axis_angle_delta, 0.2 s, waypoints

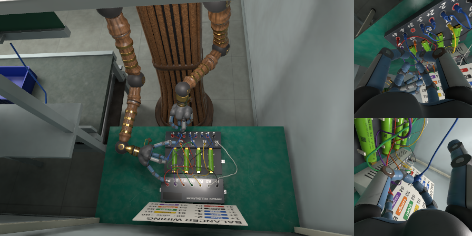R 668 -21 186, 21 94 -27, 42 16 89, 4, tips 0 -11 161, 116 0 177, 1 13 162, -116 0 177. L 449 46 191, 42 -10 -90, -24 95 -22, 29, tips 0 24 178, 25 0 177, 0 -24 178, -26 0 177. Base. Camera 931 175 1466, -39 -11 -92, -4 99 -10

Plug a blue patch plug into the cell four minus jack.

right position: -1.1 1.5 0.4; rotation: 0.06 0.86 0.51 8.8; gripper: 0.0; thumb: 0.0 1.0 -0.9; index: 0.1 0.0 0.0; middle: -0.1 -1.7 -1.4; ring: -0.1 0.0 -0.1
left position: 2.0 0.8 1.6; rotation: 0.16 -0.58 -0.80 9.4; gripper: 1.9; thumb: 0.0 -0.6 -0.3; index: -0.8 0.0 -0.4; middle: 0.0 0.9 -0.4; ring: 0.8 0.0 -0.4
base: 0.0 0.0 0.0
